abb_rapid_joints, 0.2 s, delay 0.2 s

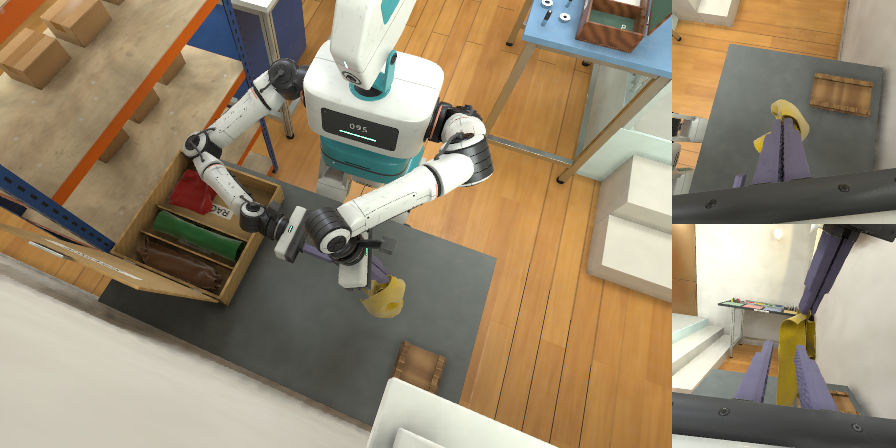R joints 64 38 -66 105 -43 30 -63, 454 86 1090, 4 100 -3, 100 -4 0, 30. L joints 132 6 -123 59 -56 114 145, 491 176 1146, -11 42 -90, 96 29 1, 2. Torso joints 325. Base. Camera 752 183 1983, -37 -16 -91, -35 94 -2
T_ROB_R: MoveAbsJ [63.8,38.4,-65.9,105.0,-42.8,30.4,-62.9], vmax, fine, tool0;
T_ROB_R: g_MoveTo 29.9;
T_ROB_L: MoveAbsJ [132.3,5.7,-123.4,58.6,-56.1,113.7,144.8], vmax, fine, tool0;
T_ROB_L: g_MoveTo 2.5;
Set_torso [325.3];
Set_base [0.0,0.0,0.0];

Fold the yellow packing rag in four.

T_ROB_R: MoveAbsJ [66.9,33.8,-69.9,102.9,-43.7,26.6,-61.9], vmax, fine, tool0;
T_ROB_L: MoveAbsJ [132.3,5.6,-123.4,58.6,-56.0,113.7,144.8], vmax, fine, tool0;
T_ROB_L: g_MoveTo 0.0;
Set_base [0.0,-0.1,0.0];
